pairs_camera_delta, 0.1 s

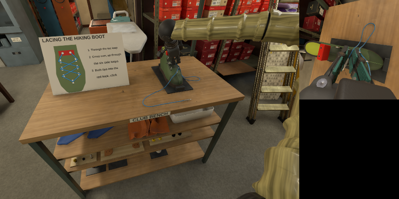R 147 -227 797, 29 28 92, 17 93 -34, 15. Camera 471, 0 -77 -63

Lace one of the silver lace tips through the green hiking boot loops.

position x=+3 y=-4 z=-9
